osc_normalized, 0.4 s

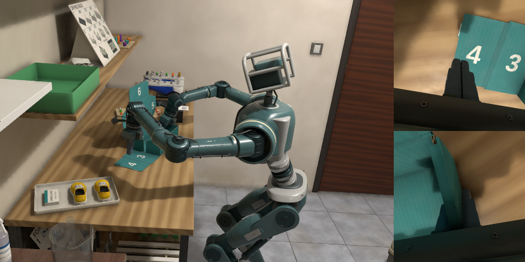R 578 -161 824, 35 -3 -94, -9 -100 -1, 10. L 579 234 883, 14 -1 -99, -6 -100 0, 0. Base. Camera -78 1632 1630, 23 -90 -38, -96 -28 7

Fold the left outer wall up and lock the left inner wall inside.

[0.000, 0.000, 0.000, 0.000, 0.000, 0.000, 0.86, 0.008, 0.116, -0.371, 0.000, 0.000, 0.000, 0.91, 0.000, 0.000, 0.000]
